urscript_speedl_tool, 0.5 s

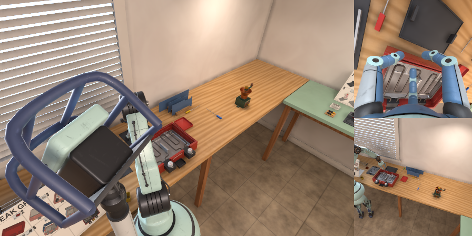R -215 981 997, -2 96 29, 78 -17 61, 44, tips 0 -30 146, 26 15 146, -26 15 146. Base. Camera 1103, 3 64 77, 100 -4 0

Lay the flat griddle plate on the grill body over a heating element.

speedl(in_tool([0.164, -0.054, 0.112, 0.08, -0.39, -0.14]), a=5)
rq_move(175)
set_thumb([0.000, 0.000, 0.000])
set_index([0.000, 0.000, 0.000])
set_middle([0.000, 0.000, 0.000])
set_base([0.000, 0.000, 0.000])
